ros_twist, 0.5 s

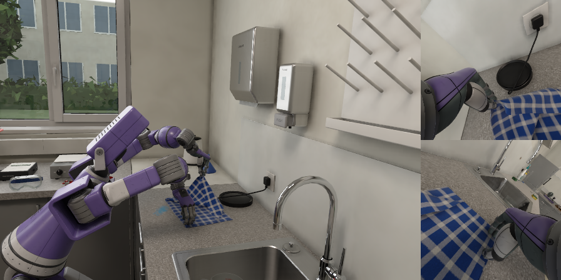R 477 -52 928, 1 -2 -100, 34 -94 2, 37, tips 15 21 124, 21 73 125, 4 72 125, -13 73 121. L 600 161 1068, 0 0 -100, -91 -42 0, 0, tips 14 -38 125, 20 -51 126, 4 -51 125, -12 -47 122. Camera 220 -1231 1524, 28 94 -19, 96 -28 4

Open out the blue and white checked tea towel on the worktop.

right_twist: {linear: {x: 0.000, y: 0.000, z: -0.001}, angular: {x: 0.00, y: 0.00, z: 0.00}}
right_gripper: {position: 0.026}
right_thumb: {thumb_x: 0.000, thumb_y: 0.013, thumb_z: 0.001}
right_index: {index_x: 0.000, index_y: -0.009, index_z: 0.003}
right_middle: {middle_x: 0.000, middle_y: -0.009, middle_z: 0.000}
right_ring: {ring_x: 0.000, ring_y: -0.008, ring_z: 0.000}
left_twist: {linear: {x: 0.000, y: 0.000, z: 0.000}, angular: {x: 0.00, y: 0.00, z: 0.00}}
left_gripper: {position: 0.000}
left_thumb: {thumb_x: 0.000, thumb_y: 0.000, thumb_z: 0.000}
left_index: {index_x: 0.000, index_y: 0.000, index_z: 0.000}
left_middle: {middle_x: 0.000, middle_y: 0.000, middle_z: 0.000}
left_ring: {ring_x: 0.000, ring_y: 0.000, ring_z: 0.000}
